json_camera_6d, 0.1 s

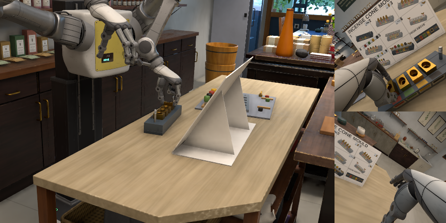R -143 -156 1088, -5 95 31, 81 21 -54, 104, tips 9 -10 133, 25 112 135, 6 113 135, -11 113 131. L 7 -36 1503, -4 95 30, -96 -12 26, 18, tips 15 -26 134, 16 -73 135, 7 -48 68, -11 -47 60. Base. Camera 1337, 4 -95 -31
{"right": {"position": [-0.143, -0.156, 1.088], "rotation": [0.578, -0.227, 0.784, 0.815, 0.215, -0.538], "gripper": 0.104, "thumb": [0.009, -0.010, 0.133], "index": [0.025, 0.112, 0.135], "middle": [0.006, 0.113, 0.135], "ring": [-0.011, 0.113, 0.131]}, "left": {"position": [0.007, -0.036, 1.503], "rotation": [-0.286, 0.272, -0.919, -0.957, -0.124, 0.262], "gripper": 0.018, "thumb": [0.015, -0.026, 0.134], "index": [0.016, -0.073, 0.135], "middle": [0.007, -0.048, 0.068], "ring": [-0.011, -0.047, 0.060]}, "base": [0.000, 0.000, 0.000]}

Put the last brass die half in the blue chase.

{"right": {"position": [-0.143, -0.157, 1.088], "rotation": [0.578, -0.227, 0.784, 0.815, 0.215, -0.538], "gripper": 0.104, "thumb": [0.009, -0.010, 0.133], "index": [0.025, 0.112, 0.135], "middle": [0.007, 0.113, 0.135], "ring": [-0.011, 0.113, 0.131]}, "left": {"position": [0.007, -0.030, 1.504], "rotation": [-0.287, 0.272, -0.919, -0.957, -0.125, 0.262], "gripper": 0.003, "thumb": [0.014, -0.044, 0.129], "index": [0.019, -0.056, 0.130], "middle": [0.007, -0.048, 0.068], "ring": [-0.011, -0.046, 0.060]}, "base": [0.000, 0.000, 0.000]}
